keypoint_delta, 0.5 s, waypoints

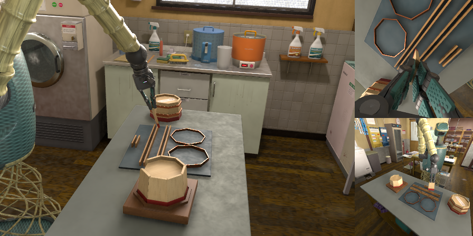R -91 542 1370, 26 96 12, -93 29 -24, 8. Camera 724, 2 40 91, 100 -4 0

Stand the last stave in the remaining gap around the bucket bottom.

R488490409507491525535490510
